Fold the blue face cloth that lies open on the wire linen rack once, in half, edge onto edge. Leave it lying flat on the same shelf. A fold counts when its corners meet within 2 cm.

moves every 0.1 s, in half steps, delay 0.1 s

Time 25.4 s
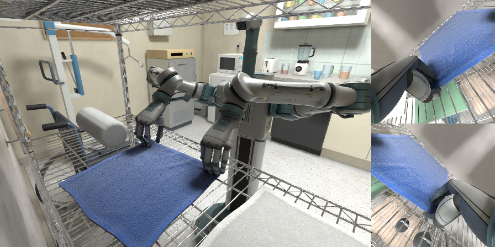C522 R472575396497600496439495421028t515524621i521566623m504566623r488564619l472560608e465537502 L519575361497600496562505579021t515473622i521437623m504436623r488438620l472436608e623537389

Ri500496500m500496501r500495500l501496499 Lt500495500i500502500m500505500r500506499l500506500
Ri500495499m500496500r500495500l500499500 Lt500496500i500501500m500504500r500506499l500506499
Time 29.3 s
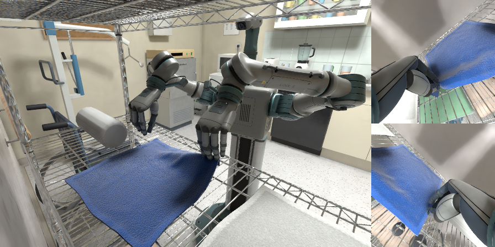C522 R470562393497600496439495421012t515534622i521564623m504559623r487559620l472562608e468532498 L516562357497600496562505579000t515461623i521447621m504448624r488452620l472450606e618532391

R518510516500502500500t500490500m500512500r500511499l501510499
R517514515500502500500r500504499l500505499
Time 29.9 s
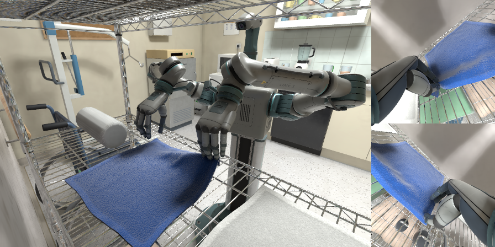C522 R475567397497600496437495423040t515520622i521575623m504575623r487576619l472577607e467532502 L516562357497600496562505579000t515461623i521447621m504448624r488452620l472450606e618532391

R509526507
R505524505500502500500
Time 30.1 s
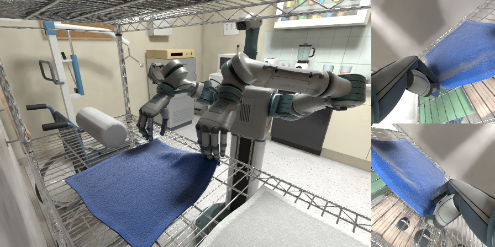C522 R476569398497600496436494423040t515520622i521575623m504575623r487576619l472577607e466533502 L516562357497600496562505579000t515461623i521447621m504448624r488452620l472450606e618532391

R503526503
R503524503500502500500
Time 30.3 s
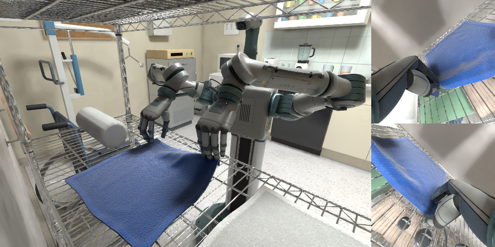C522 R477572398497600496435494424040t515520622i521575623m504575623r487576619l472577607e466534502 L516562357497600496562505579000t515461623i521447621m504448624r488452620l472450606e618532391

R502522501
R500514500500502500500
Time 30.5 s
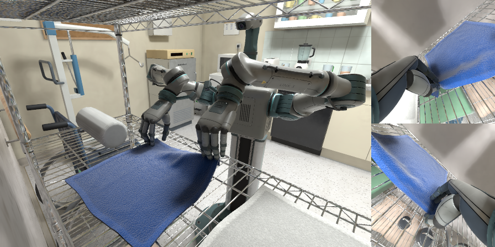C522 R477574399496600496435494424040t515520622i521575623m504575623r487576619l472577607e466534503 L516562357497600496562505579000t515461623i521447621m504448624r488452620l472450606e618532391

R500510500
hold
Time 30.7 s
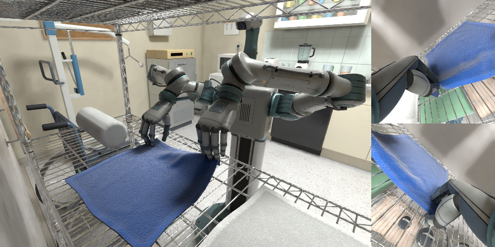C522 R477575399496600495435494425040t515520622i521575623m504575623r487576619l472577607e466535502 L516562357497600496562505579000t515461623i521447621m504448624r488452620l472450606e618532391

hold
R498508499t500505500i500494500m500495500r500496500l500495501
R498506499
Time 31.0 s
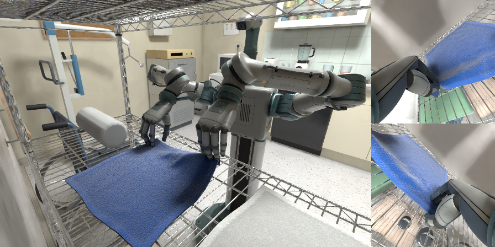C522 R477575399497600496434494425039t515520622i521575623m504575623r487575619l472577607e466535502 L516562357497600496562505579000t515461623i521447621m504448624r488452620l472450606e618532391

Ri500493500m500495500r500496500l500495500
Rt500505500i500493500m500495500r500496500l500497500
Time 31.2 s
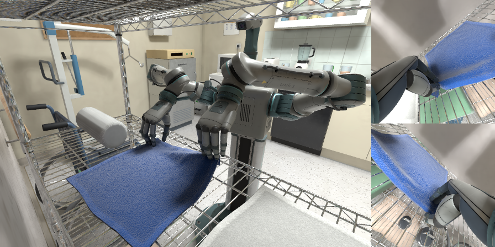C522 R477575399497600496434495425033t515523622i521570623m504571623r487572619l472573608e466535502 L516562357497600496561505579000t515461623i521447621m504448624r488452620l472450606e618532391

Ri500493500m500495500r500496500l500497500
Rt500504500i500493499m500495500r500496500l500494500
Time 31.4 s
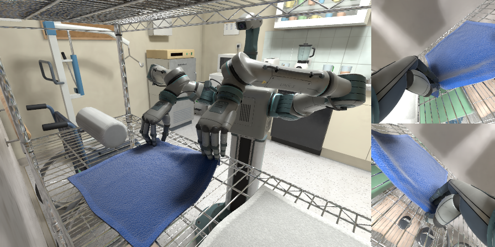C522 R477575399497600496434494425028t515524622i521567623m504568623r487570619l472571608e466535502 L516562357497600496561505579000t515461623i521447621m504448624r488452620l472450606e618532391

Rt500505500i500493499m500495500r500496500
Rt500505500m500495500r500496500l500495500
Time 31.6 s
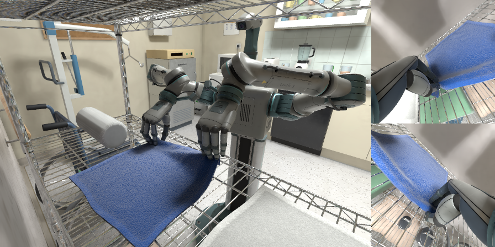C522 R477575399496600496434494425023t515525622i521563623m504565623r487568619l472568608e466535502 L516562357497600496561505579000t515461623i521447621m504448624r488452620l472450606e618532391

Rt500505500m500495500r500496500l500495500
Rt500506500i500496499m500495500r500496500l500495500
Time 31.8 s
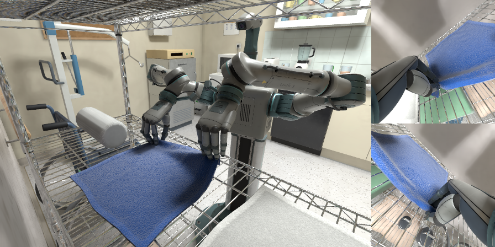C522 R477575399496600496434494425018t515527622i521560622m504562623r487565619l472565608e466535502 L516562357497600496561505579000t515461623i521447621m504448624r488452620l472450606e618532391

R497504497t500506500i500495499m500495500r500496500l500495500
Rt500506500m500495500r500496500l500495500
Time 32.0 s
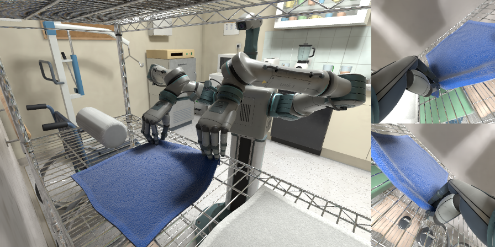C522 R477575399496600496434494425013t515530622i521557622m504559623r487563619l472561608e466535502 L516562357497600496561505579000t515461623i521447621m504448624r488452620l472450606e618532391

Rt500506500i500497499m500495500r500496500l500495499
Rt500506500i500496499m500495500r500496500l501494499
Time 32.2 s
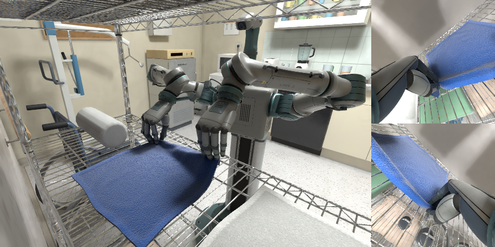C522 R477575398496600496434494425007t515533622i521555621m504556623r487560619l472558608e466534502 L516562357497600496561505579000t515461623i521447621m504448624r488452620l472450606e618532391

Rt500506499m500495500r500496500
R498502499t500507499i500498499m500495500r500496500l500499500
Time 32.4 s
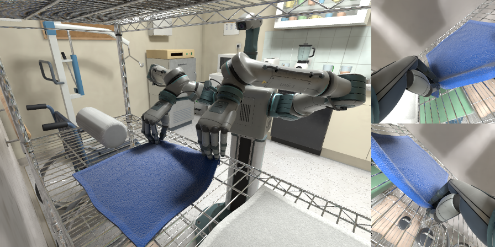C522 R477575398496600496434494425004t515535623i521554621m504554623r487558619l472555607e466534502 L516562357497600496561505579000t515461623i521447621m504448624r488452620l472450606e618532391

R496482499t500508499i500496499m500494500r500496500l500498500e501500496
R493460496t500503499i500495498r500496500l500496499
